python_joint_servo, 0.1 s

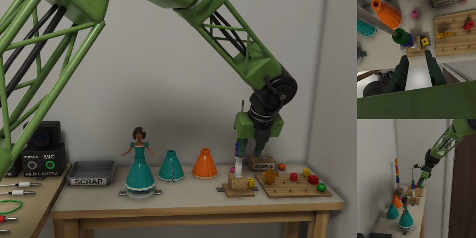R joints 7 33 94 32 46 -84, 922 -20 117, 24 35 -90, 82 -57 0, 38. Torso joints 411. Base. Camera 173 -495 465, 68 68 -27, 71 -70 1
arm.servo_j([0.130, 0.577, 1.641, 0.561, 0.796, -1.469])
arm.gripper.move(0.038)
torso.move(0.411)
base.move(0.000, 0.000, 0.000)

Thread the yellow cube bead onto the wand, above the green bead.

arm.servo_j([0.136, 0.612, 1.592, 0.539, 0.881, -1.605])
